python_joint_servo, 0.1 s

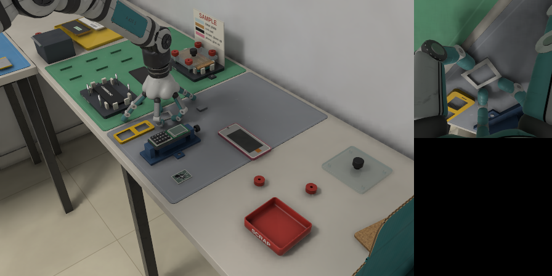R joints -47 71 60 0 49 122, 525 496 1, 0 0 -100, 25 -97 0, 49, tips 0 -32 133, 113 -36 129, 19 26 133, -19 26 133, -112 -36 129. Torso joints 746. Camera 464 -505 706, 14 77 -62, 98 -21 -3
arm.servo_j([-0.818, 1.236, 1.051, -0.003, 0.852, 2.134])
arm.gripper.move(0.049)
arm.move_thumb(0.000, -0.032, 0.133)
arm.move_index(0.113, -0.036, 0.129)
arm.move_middle(0.019, 0.026, 0.133)
arm.move_ring(-0.019, 0.026, 0.133)
arm.move_little(-0.112, -0.036, 0.129)
torso.move(0.746)

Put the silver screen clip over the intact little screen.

arm.servo_j([-0.818, 1.239, 1.049, -0.003, 0.851, 2.134])
arm.gripper.move(0.038)
arm.move_thumb(0.000, -0.026, 0.133)
arm.move_index(0.112, -0.036, 0.130)
arm.move_middle(0.015, 0.020, 0.133)
arm.move_ring(-0.014, 0.020, 0.132)
arm.move_little(-0.111, -0.036, 0.130)
